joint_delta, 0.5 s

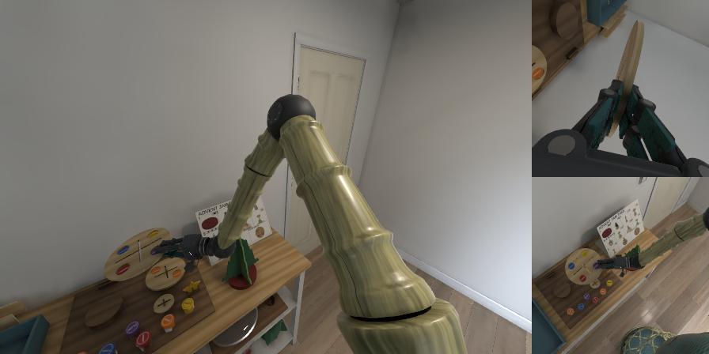R joints 128 11 18 118 -56 58 82, 750 53 315, 53 83 -15, -2 18 98, 9. Torso joints 804. Camera 132 -45 827, 81 -43 -40, -47 -88 0

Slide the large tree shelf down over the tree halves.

R578597381549351490525491 T501
